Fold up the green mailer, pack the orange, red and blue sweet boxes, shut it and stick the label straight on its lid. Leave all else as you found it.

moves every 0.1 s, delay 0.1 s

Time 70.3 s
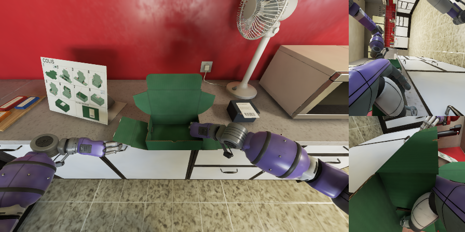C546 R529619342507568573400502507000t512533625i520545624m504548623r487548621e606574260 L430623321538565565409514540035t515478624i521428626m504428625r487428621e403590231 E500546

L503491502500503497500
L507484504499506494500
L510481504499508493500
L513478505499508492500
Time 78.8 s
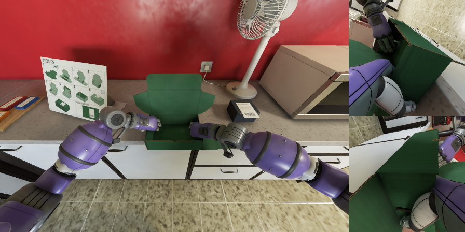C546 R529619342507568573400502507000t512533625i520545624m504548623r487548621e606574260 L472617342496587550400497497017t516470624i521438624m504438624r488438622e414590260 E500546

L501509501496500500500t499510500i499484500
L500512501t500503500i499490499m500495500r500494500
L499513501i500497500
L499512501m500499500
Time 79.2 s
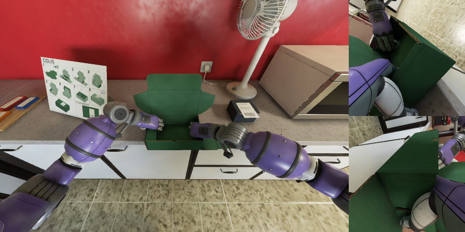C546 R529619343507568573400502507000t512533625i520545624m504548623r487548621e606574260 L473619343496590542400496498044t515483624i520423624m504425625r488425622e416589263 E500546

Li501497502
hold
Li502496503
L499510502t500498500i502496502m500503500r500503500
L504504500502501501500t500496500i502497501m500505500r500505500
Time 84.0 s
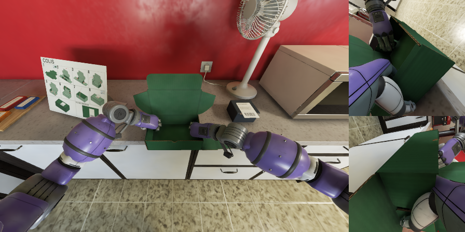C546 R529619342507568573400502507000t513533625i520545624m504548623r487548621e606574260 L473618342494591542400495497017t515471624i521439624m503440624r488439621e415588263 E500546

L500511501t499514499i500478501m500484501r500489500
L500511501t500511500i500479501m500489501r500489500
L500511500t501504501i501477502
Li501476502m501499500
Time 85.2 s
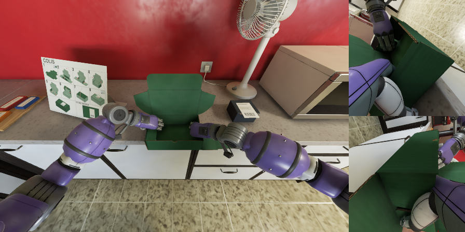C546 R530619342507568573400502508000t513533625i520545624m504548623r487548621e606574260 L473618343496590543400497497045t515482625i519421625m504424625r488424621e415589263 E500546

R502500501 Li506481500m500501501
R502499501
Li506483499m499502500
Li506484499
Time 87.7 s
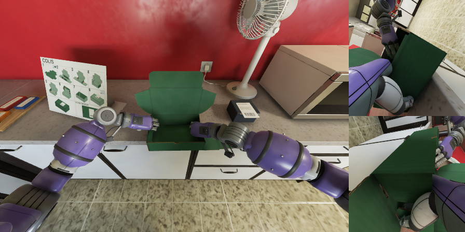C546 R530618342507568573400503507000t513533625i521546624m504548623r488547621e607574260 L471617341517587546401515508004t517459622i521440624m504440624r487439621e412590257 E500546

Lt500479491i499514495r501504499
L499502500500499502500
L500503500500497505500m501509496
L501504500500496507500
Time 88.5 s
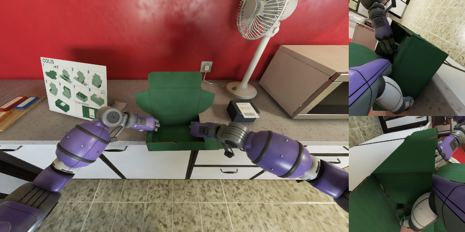C546 R530618342507568573400503507000t513533625i521545624m504548623r488547622e606574260 L471618341502588548400502500003t516459623i521441624m504441624r488440621e412589258 E500546

Rr500497499 L501510499499496508500
L501510499499497506500
L500510500
hold
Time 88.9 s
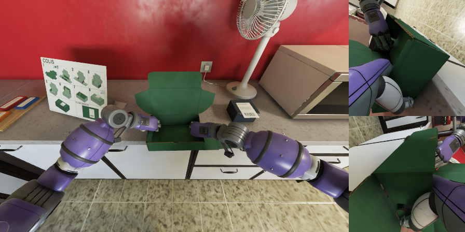C546 R530618342507568573400503507000t513533625i521545624m504548623r487547622e606574260 L471618341492587548400493495003t515460623i521442624m504441623r488441621e413590260 E500546

Lt503475488m500506499r500503499
hold
Rr501496498 L499510499500500501500t503479491i500510497m500505499
L499510499503499501500t502481492i500509497r500502499
L499510498507499500500t502483493i500508498m501504499
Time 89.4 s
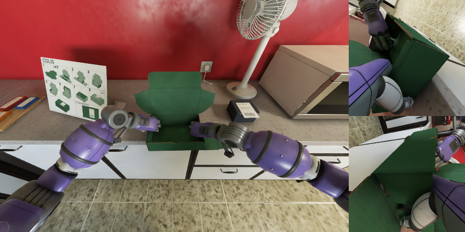C546 R530618342507568573400503507000t513533625i521545624m504548623r487547622e606574260 L471618341492586550400493495004t515460623i521442624m504441624r488441621e413590259 E500546

L499509498511499499500
L499509497512500500500t503484494i500507498
L499509497513501500500t503485494r500502499
L499510497511501500500
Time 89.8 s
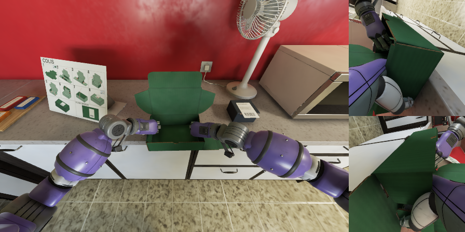C546 R530618342507568573400502507000t513533625i521545624m504548623r487546621e606574260 L471618341492576565400496493005t515461623i521442624m505441625r488441621e411592251 E500546

L498512497509501500500t502485494i499506498m500504498
L498513498507502500500
L498514499505502500500
hold
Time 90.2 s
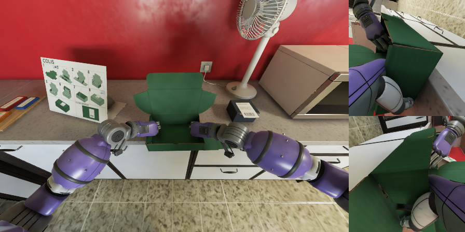C546 R529618342507567574400502507000t512533625i521545624m504548623r487546621e606574260 L471617341492572569400496492005t515461623i521441624m505441625r487441621e411593249 E500546

hold
L498513499
Lt502487495i500505498m500503498r500501500
L499508498505504498500t501494498i500502499m500502499
L500502497505505496500t500501500i499500500m500500501r500500499
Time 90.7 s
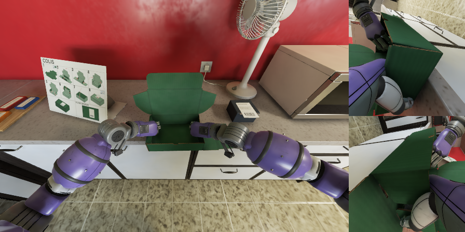C546 R529618342507567574400502507000t512533625i521545624m504548623r487546621e606574260 L471617341492573568400496492005t515461623i521441624m505440625r487440621e411593249 E500546

L501499498501505497500i500499500m500499500r500499500
L502499500494503498500t500500499i500498500m500498500r500497500
L504500503489501499500t500500499i500497500m500497500r500497500
L504500503486500500500t500502499i500496500m500495500r500496500
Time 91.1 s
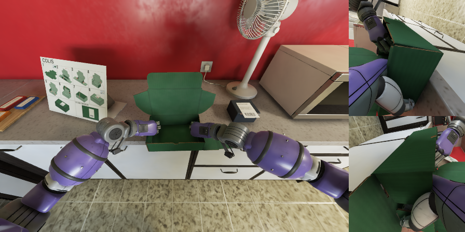C546 R530618342507568573400503507000t513533625i521545624m504548623r487547622e607573260 L472617340496578563400498495010t515465623i521440624m505439625r487439621e411591253 E500546

L504499503485500501500t500511500i500490501m500490500r500491501
L504499503484499502500t500517500i500486501m500488500r500488501
Rt503518494r502495497 L503503503488499501500t500516501i500490501r500490500
L501508501t500507500
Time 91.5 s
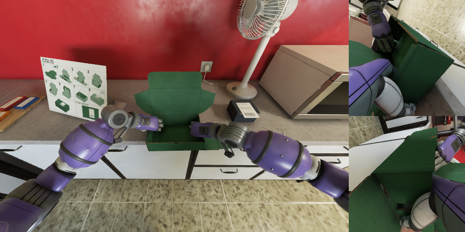C546 R530618342507568573400503507000t513533625i521545624m504548623r487547622e607573260 L473617341494589546400496495031t515476623i521429625m504429625r487430622e413588261 E500546

L500511499t500500501
Rr500496498 L499512499
L499513499
L498512500499500502500i502497501
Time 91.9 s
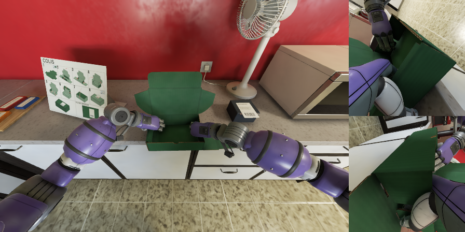C546 R530618342507568573400503507000t513533625i521545624m504548623r488547622e606574260 L474619341496590543400497495041t515482625i519427625m504425625r487424621e414589262 E500546

Rr502495497
Li502496501
Rt502516495 Li503495502
R500501501t501507498i500498499r500498499
R500500500t500499500i500501500m500501500r499500500 Li503494502
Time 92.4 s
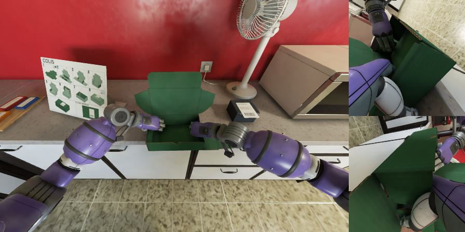C546 R530618342507568573400503507000t513533625i521545624m504548623r489547621e606573260 L474619341496590543400498495040t515482625i520427625m504425625r487424621e414589262 E500546

R499496495r499501500 Li504494502
R499489489500500500500t501500500i500503501m500502500r499502500 Li504493502
R501479485497498501500t501500499i500504501m500503500r500503500
R504472485493495502500t500498499i500506502m500505500r500505500 L498513499i504492501
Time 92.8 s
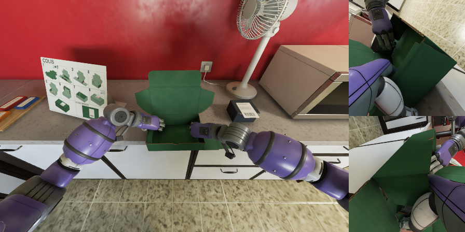C546 R530616340507568573400503507002t513529625i520545624m504549623r487548621e608573259 L474618341496590543400498495040t515482625i520427625m504425625r487424621e414589262 E500546

R508468488489492502500t501494499i501518502m500512501r500510500 Li504492501
R512466490486491503500t502489499i500528500m500517502r500520500 Li504492501
R521473486487491503500i500520501m500516502r500515500 Li504492501
R532484480490491502500t501496500i500511500m500510501r500511500 Li504491501
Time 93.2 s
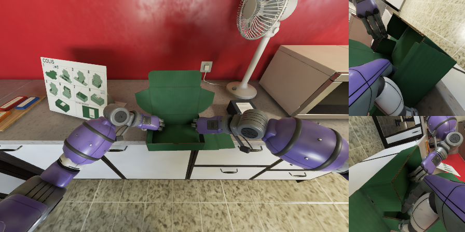C546 R533603333498578562400500497023t514523624i521561626m504562624r487560621e615559260 L474618341496590543400498495041t515482625i521427625m504425625r487424621e414589262 E500546

R540495476492492501500t500501500r500506500
R545501475494493500500t500503501 Li504491502
R544509476498494500500
R542515476501495501500t500501500
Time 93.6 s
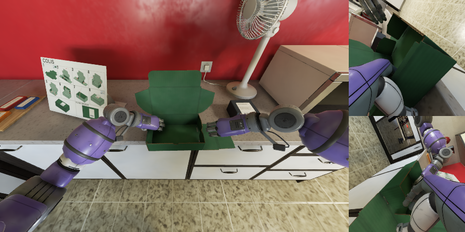C546 R548600322490585552401498485036t515520624i521572626m504571625r487572621e623546249 L474618342496590543400498495041t515482625i521426625m504425625r487424621e414589262 E500546

R538525477504495501500 Li504490502
R533534479508495502500
R529540481510496502500
R527543483511496501500 Li505489501
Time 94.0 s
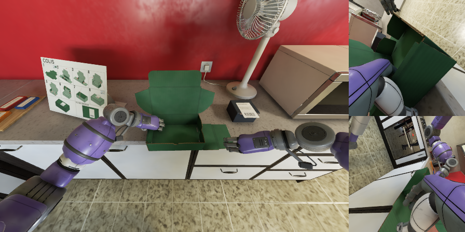C546 R564610312484581556403496477035t515521624i521572626m504572625r487573621e627537236 L474618342496590543400498495041t515482625i521426625m504425625r487424621e414589262 E500546

R519537490510497501500
R510530498507498501500
R503525502504498500500
R502526504503498500500e496525499 Li504489501
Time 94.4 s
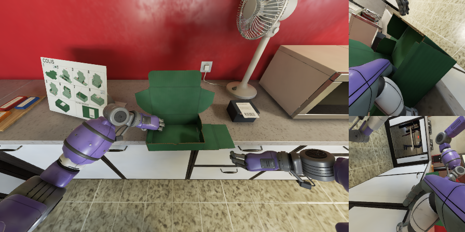C546 R573627307479572566404497472035t515521624i521572626m504572625r487573621e627542236 L474618342496590543400498495041t515482625i521426625m504425625r487424621e414589262 E500546

R501531507504498501500e492538496 Li504488501
R501532509503498501500e489542496
R500521518502499500500e489535501
R500512525e489528507
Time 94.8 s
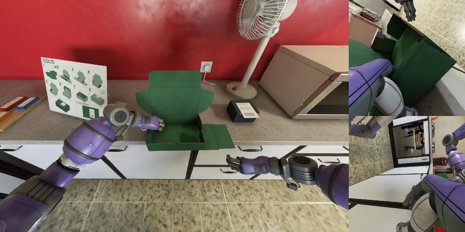C546 R573638310476569569405497469035t515521624i521572626m504572625r487573621e624555235 L474618342496590543400498495041t515482625i521425625m504425625r487424621e414589262 E500546

R500504528e490521511
R500496525500499501500e492515509
R500484515500497503500e496507504
R500473508500495505500e500500499 Li504488502
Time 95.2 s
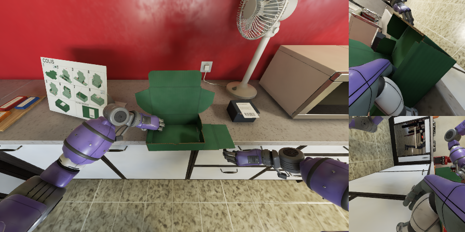C546 R573640320475568569405497468035t515521624i521572626m504572625r487573621e619565238 L474618341496590543400498495041t515482625i521425625m504425625r487424621e414589262 E500546

R500468504499494506500e501499497
R499470503499493506500r500499500e500500500
R496469506499491508500e498503506 Li504487501
R492471507499490510500e493510510
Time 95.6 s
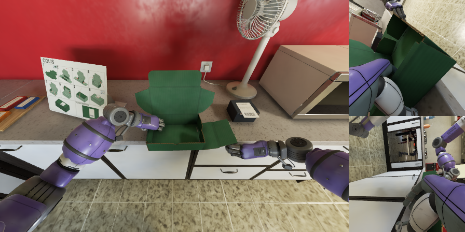C546 R572627322464566566409489460034t518523624i521572626m504572625r488573621e619564238 L474618342496590543400498495041t515482625i521426626m504425625r487424621e414589262 E500546

R488472507499490511500t495498501e491512512
R487471508499491511500t493497501r500500501
R487477506498493510500t498499500 Li504487501
R490483504498495507500r499500500
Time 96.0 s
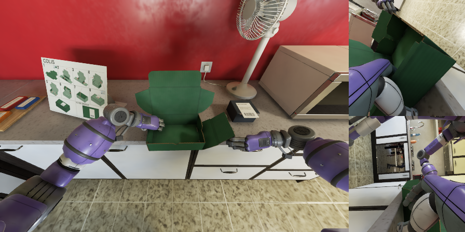C546 R567614324443560557419474447035t514521625i521572626m504572625r488572622e616569243 L474619342496590543400498495041t515482625i521425626m504425625r487424621e414589262 E500546

R495492502t501500500
Rt501500500r499501500
Li505486500
hold
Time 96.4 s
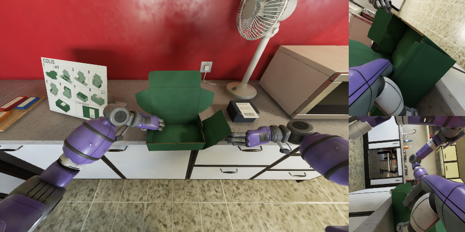C546 R564610324439558554422470445035t515522625i521572626m504572625r487572622e616569244 L474619342496590543400498495042t515482625i521425625m504425625r487424621e414589262 E500546

R498499502499501500500r500501500
R495496503498504501500
R490492506496508501500
R484486508493511501500
R480483511490511500500
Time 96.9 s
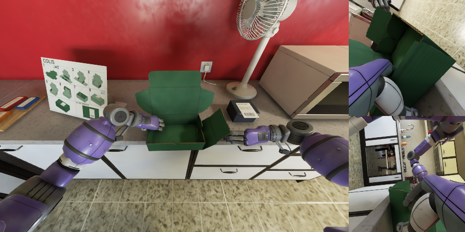C546 R562608325442559556419468451035t515522625i521572626m504572625r487573622e616569243 L474619342496590543400498495042t515482625i521424625m504425625r487424621e414589262 E500546

R477482516487508500500r501501499 Li505487502
R474482521485504500500r501500500
R472483523483501500500
R471485523483500500500m500501500r500499500e487500537
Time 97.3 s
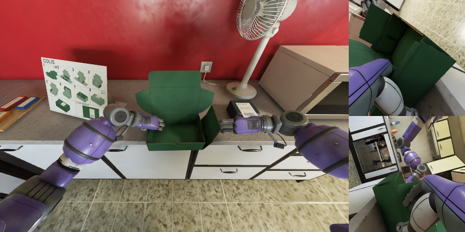C546 R551600332449571549414459469035t515522625i521572626m504571625r488573622e614567252 L474619342496590543400498495042t515482625i521425625m504425625r487424621e414589262 E500546

R470489521486500500500
R470496518490501499500 Li504487501
R469505512495501499500
R473513506499501499500
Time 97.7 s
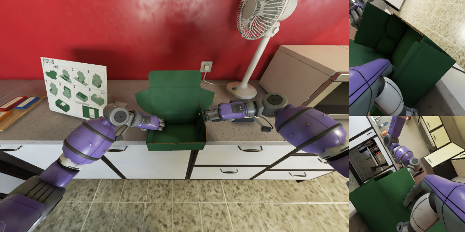C546 R538596339450579535414455477034t515522625i521571625m504571625r488572621e608568264 L474618342496590543400498495042t515482625i521425625m504425625r487424621e414589262 E500546

R480519503501501497500 Li504486501
R486521502502503494500i500505501
R491516502502505491500i500505501
R495511502501506488500i501504501
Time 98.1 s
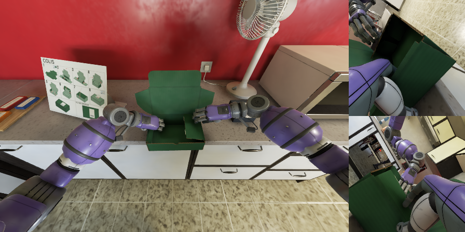C546 R530603340456582537410461479035t515522625i521572625m504572625r488572621e606570266 L474618342496590543400498495042t515482625i521425625m504425625r487424621e414589262 E500546

R497509502501507485500e506486505
R496512502502508483500e505486507
R497514502503508483500i501497500
R498517503503507485500
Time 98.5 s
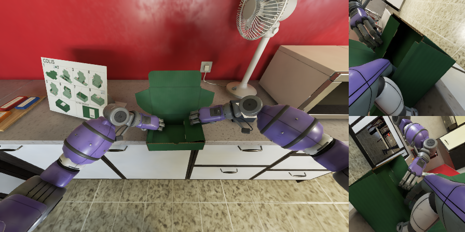C546 R529606341478587543402481489038t515521625i521577626m504572625r488572621e607565268 L474618342496590543400498495042t515482625i521425625m504425625r487424621e414589262 E500546

R498519503502506487500i501495499
R499519502501504491500 Li505486501
R500521501i500497499
R501519501
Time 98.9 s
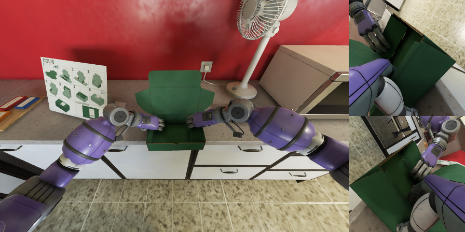C546 R529612341495588547400497496036t515521625i522572625m504572625r488572621e606566270 L474618342496590543400498495042t515482625i521425626m504425625r487424621e414589262 E500546

R501511501t500501500
Rt500502500
hold
Ri500499501
R501501502500499501500i500501501m500496500r500496500
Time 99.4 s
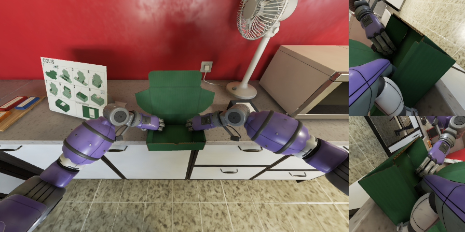C546 R529617341496588547400498496035t515521625i521571625m504572625r488572621e605567269 L474618342496590543400498495042t515482625i521425626m504425625r487424621e414589262 E500546

R502502502500499503500t500501500i500501500m500495500
R503502502500498504500m500495500r500495500
R504501502500497505500t500504499i500497499m500499499r500496500
R505500502500497506500t501516496i499490498m500496498
